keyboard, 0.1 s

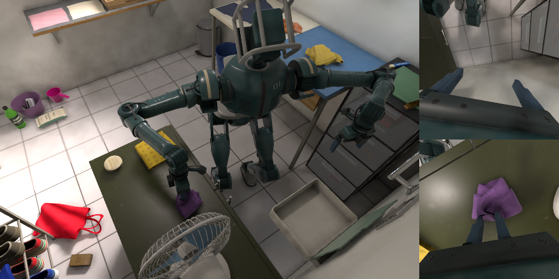R -113 904 420, 0 99 -14, 33 -13 -93, 25. L 558 835 590, 0 100 0, 98 0 19, 110. Base. Camera 1754, 0 80 60, 100 1 0

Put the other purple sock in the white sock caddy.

R> a1 r9 w2 q1 z9
